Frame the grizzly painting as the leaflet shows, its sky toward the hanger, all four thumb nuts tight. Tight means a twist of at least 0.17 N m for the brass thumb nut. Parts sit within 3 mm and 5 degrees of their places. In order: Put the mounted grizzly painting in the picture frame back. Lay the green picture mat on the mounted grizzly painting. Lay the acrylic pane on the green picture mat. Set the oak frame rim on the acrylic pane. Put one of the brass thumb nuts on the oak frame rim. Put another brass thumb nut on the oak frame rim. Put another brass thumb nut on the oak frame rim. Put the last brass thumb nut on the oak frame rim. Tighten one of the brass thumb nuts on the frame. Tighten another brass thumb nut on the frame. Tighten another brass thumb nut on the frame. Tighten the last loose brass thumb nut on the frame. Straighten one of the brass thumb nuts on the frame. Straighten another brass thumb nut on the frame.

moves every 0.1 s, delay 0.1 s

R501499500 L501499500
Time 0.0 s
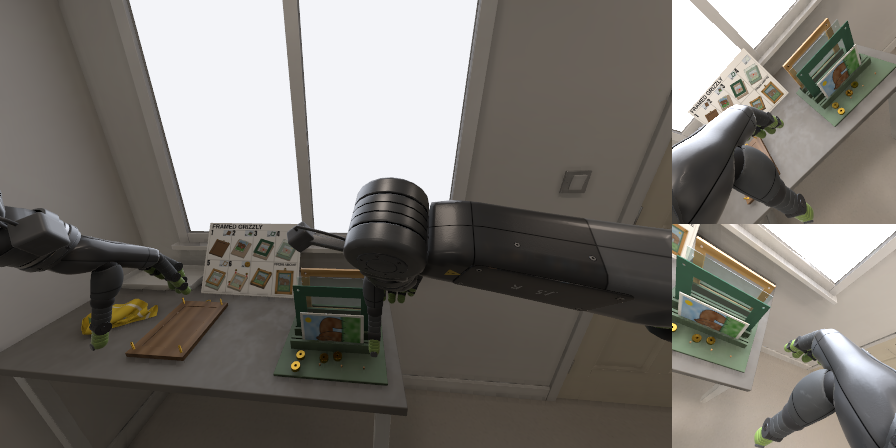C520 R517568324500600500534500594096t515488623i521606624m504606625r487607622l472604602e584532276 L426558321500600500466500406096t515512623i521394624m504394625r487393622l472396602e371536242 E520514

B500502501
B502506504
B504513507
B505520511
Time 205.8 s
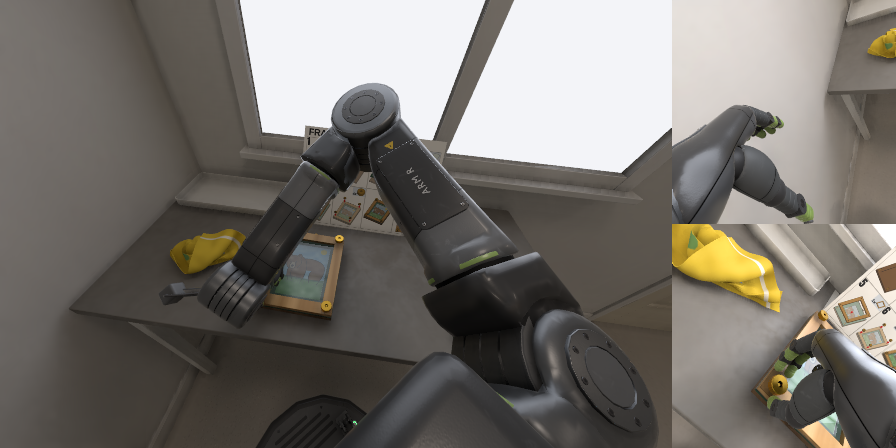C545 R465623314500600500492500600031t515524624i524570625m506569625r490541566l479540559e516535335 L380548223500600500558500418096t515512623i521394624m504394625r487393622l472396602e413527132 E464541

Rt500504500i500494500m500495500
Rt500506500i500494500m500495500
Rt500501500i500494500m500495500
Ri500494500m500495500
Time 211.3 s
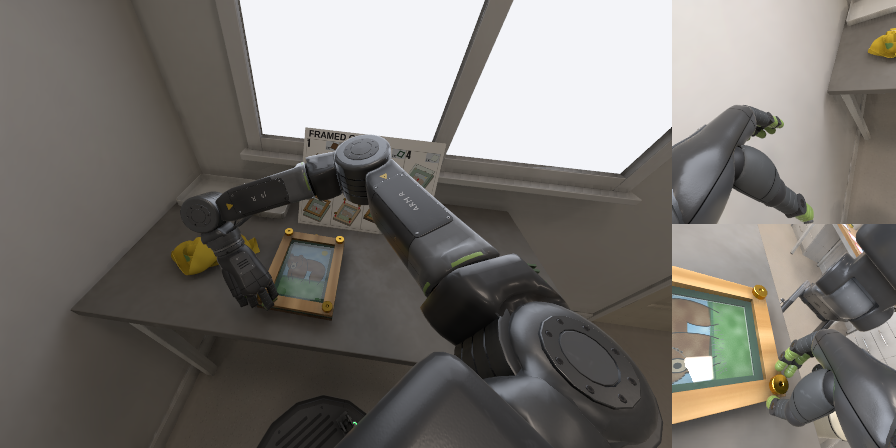C545 R465624314499600499584501445032t515524625i523570626m506570626r490541566l479539559e513553336 L380549223500600500558500419096t515512623i521394624m504394625r487393622l472396602e413527132 E464541

R501499501501438499500
R501499501501437500500
R501499500501438500500
R500499500501438500500
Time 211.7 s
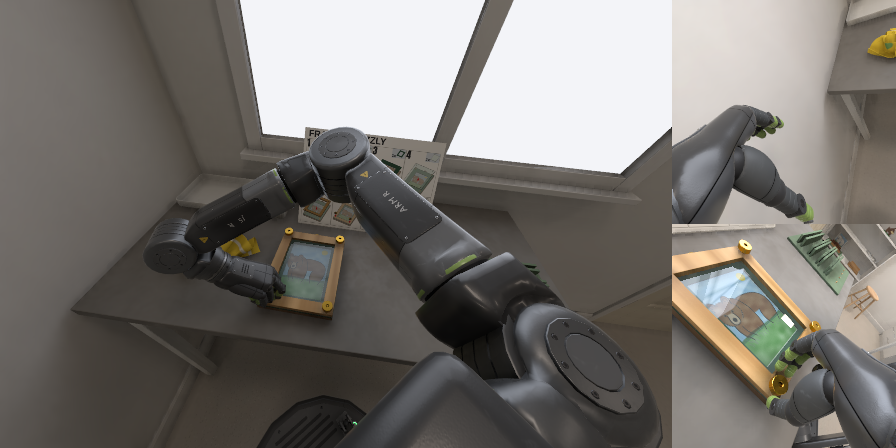C545 R466624315500600499596501529032t515524625i523570626m506570626r490541566l479539559e507547333 L380549223500600500558500418096t515512623i521394624m504394625r487393622l472396602e413527132 E464541

R501499500501438500500e503480499
R501499501500438500500
R501499501500439500500
R501500500500439500500
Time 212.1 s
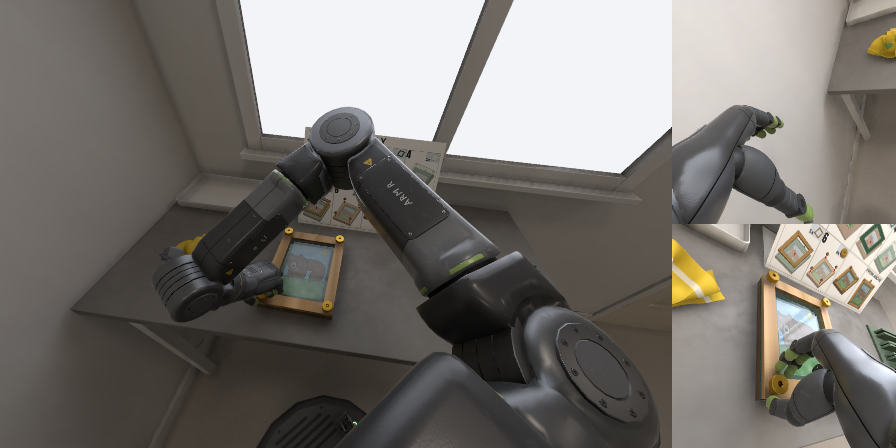C545 R465623315500600500539500592032t515524625i523570626m506570626r490541566l479539559e511539334 L380549223500600500558500418096t515512623i521394624m504394625r487393622l472396602e413527132 E464541

R501500500500438500500e533479509
R501499500500438500500
R500499501500439501500
R501499501500445501500
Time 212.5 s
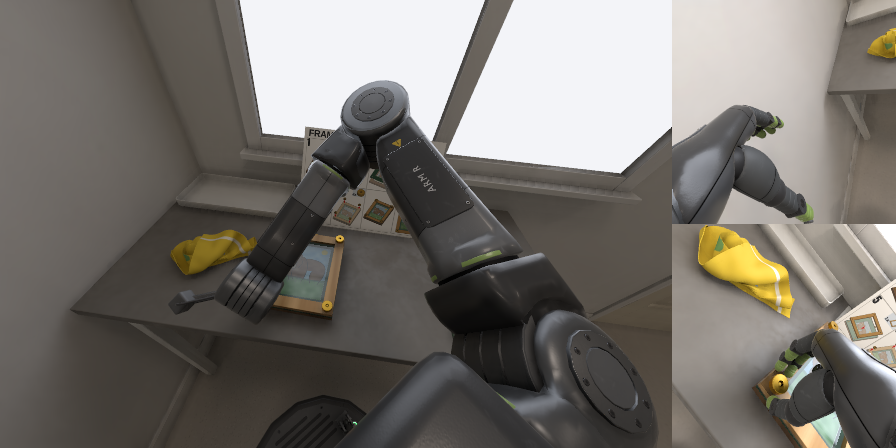C545 R465623314501600500455500589032t515524625i523570626m506570626r490541566l479539559e528532338 L380549223500600500558500418096t515512623i521394624m504394625r487393622l472396602e413527132 E464541

R501499501500460501500e545503510
R501499501500475501500t500507500i500493500m500494500e533512507
hold
R500500502499497500500t500506499i500493499m500494499
